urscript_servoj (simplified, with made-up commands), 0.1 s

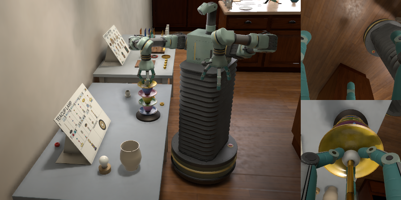R joints 98 31 -81 86 -131 129 88, 545 -171 979, 0 0 -100, -21 98 0, 29, tips 0 -22 146, 19 12 146, -20 11 146. L joints 121 42 -102 89 -110 124 -86, 503 259 1071, 0 0 -100, 0 -100 0, 142, tips 0 82 147, 71 -41 147, -71 -41 147. Torso joints 278. Base. Camera 1850 778 1704, -72 -51 -47, -57 82 -3
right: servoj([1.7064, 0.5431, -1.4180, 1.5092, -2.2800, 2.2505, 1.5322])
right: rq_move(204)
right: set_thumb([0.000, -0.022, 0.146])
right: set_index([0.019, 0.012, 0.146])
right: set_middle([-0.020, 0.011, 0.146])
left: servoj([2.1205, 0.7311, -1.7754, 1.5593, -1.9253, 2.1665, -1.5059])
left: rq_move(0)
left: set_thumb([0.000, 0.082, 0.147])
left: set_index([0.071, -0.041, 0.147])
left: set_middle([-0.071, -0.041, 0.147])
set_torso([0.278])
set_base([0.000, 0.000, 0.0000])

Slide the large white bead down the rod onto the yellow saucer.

right: servoj([1.7024, 0.5438, -1.4173, 1.5114, -2.2811, 2.2479, 1.5348])
right: rq_move(230)
right: set_thumb([0.000, -0.018, 0.144])
right: set_index([0.015, 0.009, 0.144])
right: set_middle([-0.014, 0.009, 0.144])
set_base([0.000, 0.000, 0.0002])
